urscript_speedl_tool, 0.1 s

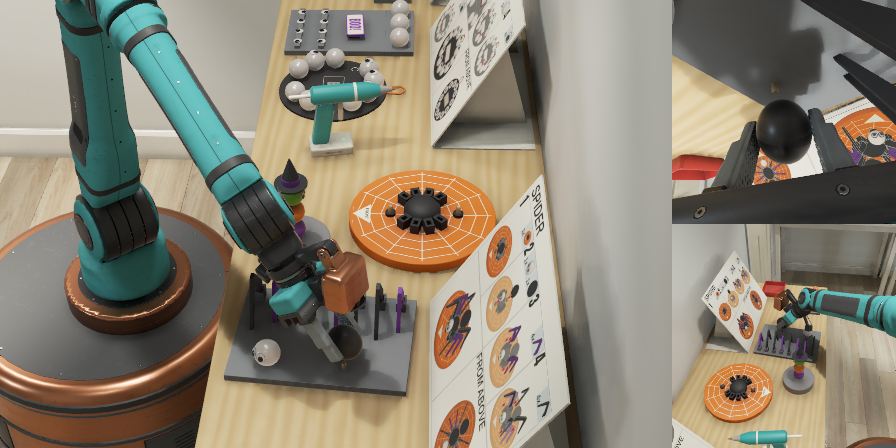R -19 1178 1114, 51 80 -32, 52 1 85, 45. Camera 2042, -2 65 76, 100 3 0

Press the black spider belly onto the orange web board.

speedl(in_tool([-0.101, 0.149, -0.110, -0.05, 0.00, -0.07]), a=5)
rq_move(166)
